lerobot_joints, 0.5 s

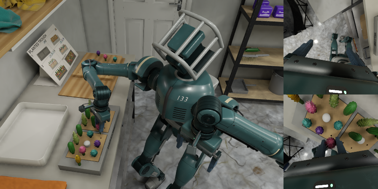R joints 80 59 -71 130 -97 100 -102, 377 -219 130, 17 -3 -98, -15 -99 1, 32. L joints 138 59 -95 111 -52 114 -120, 320 259 352, 0 0 -100, 0 -100 0, 110. Torso joints 363. Base. Camera 727 416 960, -54 -53 -66, -71 70 2
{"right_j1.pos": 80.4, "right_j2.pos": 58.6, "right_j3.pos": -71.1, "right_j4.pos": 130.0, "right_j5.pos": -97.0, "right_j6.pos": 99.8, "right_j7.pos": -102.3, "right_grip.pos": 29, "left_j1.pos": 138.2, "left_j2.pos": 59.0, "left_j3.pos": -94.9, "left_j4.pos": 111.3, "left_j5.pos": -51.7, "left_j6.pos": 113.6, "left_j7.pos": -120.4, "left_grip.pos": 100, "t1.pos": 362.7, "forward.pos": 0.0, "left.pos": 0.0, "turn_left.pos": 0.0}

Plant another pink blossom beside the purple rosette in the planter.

{"right_j1.pos": 78.1, "right_j2.pos": 59.3, "right_j3.pos": -72.2, "right_j4.pos": 130.6, "right_j5.pos": -100.0, "right_j6.pos": 97.4, "right_j7.pos": -103.2, "right_grip.pos": 0, "left_j1.pos": 138.2, "left_j2.pos": 59.0, "left_j3.pos": -94.9, "left_j4.pos": 111.3, "left_j5.pos": -51.7, "left_j6.pos": 113.5, "left_j7.pos": -120.5, "left_grip.pos": 100, "t1.pos": 362.7, "forward.pos": 0.1, "left.pos": 0.0, "turn_left.pos": 0.0}
